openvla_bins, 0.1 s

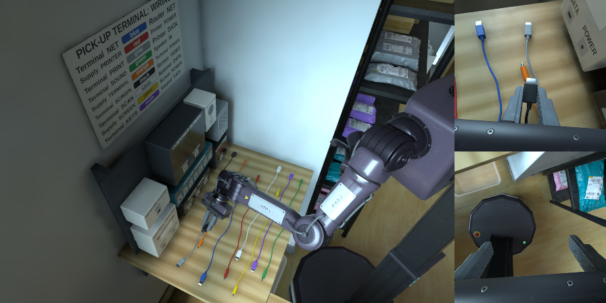R 508 91 1289, 13 60 79, 61 -67 41, 110. L -77 283 1169, -40 86 31, -73 -50 46, 19. Base. Camera 1110, 0 -69 -73

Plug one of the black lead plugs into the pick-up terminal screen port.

128 128 128 128 128 128 255 137 127 127 128 137 138 0 128 128 128
